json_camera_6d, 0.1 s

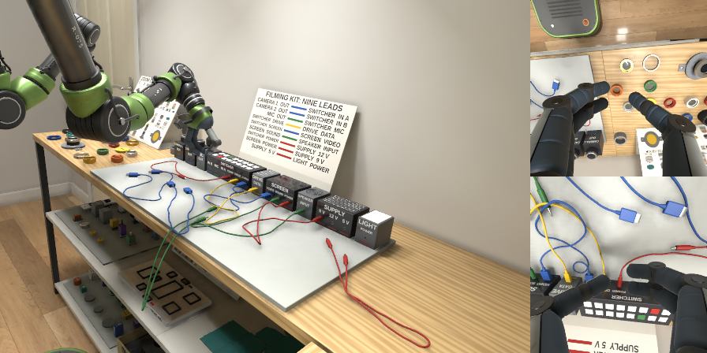R -183 -64 1140, 7 93 36, -79 -16 59, 18, tips 0 -18 130, 12 17 130, -12 17 130. L -610 -258 1273, -8 94 33, -56 -31 77, 24, tips 0 21 146, 12 -19 147, -12 -20 147. Base. Camera 447, 7 -94 -33
{"right": {"position": [-0.183, -0.064, 1.140], "rotation": [-0.611, 0.325, -0.722, -0.788, -0.164, 0.593], "gripper": 0.018, "thumb": [0.000, -0.018, 0.130], "index": [0.012, 0.017, 0.130], "middle": [-0.012, 0.017, 0.130]}, "left": {"position": [-0.610, -0.258, 1.273], "rotation": [-0.825, 0.127, -0.550, -0.559, -0.314, 0.767], "gripper": 0.024, "thumb": [0.000, 0.021, 0.146], "index": [0.012, -0.019, 0.147], "middle": [-0.012, -0.020, 0.147]}, "base": [0.000, 0.000, 0.000]}

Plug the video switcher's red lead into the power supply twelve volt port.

{"right": {"position": [-0.186, -0.065, 1.144], "rotation": [-0.636, 0.350, -0.688, -0.769, -0.217, 0.601], "gripper": 0.022, "thumb": [0.000, -0.020, 0.130], "index": [0.012, 0.019, 0.131], "middle": [-0.012, 0.019, 0.130]}, "left": {"position": [-0.610, -0.259, 1.272], "rotation": [-0.825, 0.127, -0.550, -0.560, -0.315, 0.767], "gripper": 0.024, "thumb": [0.000, 0.021, 0.146], "index": [0.012, -0.019, 0.146], "middle": [-0.012, -0.020, 0.147]}, "base": [0.000, 0.000, 0.000]}
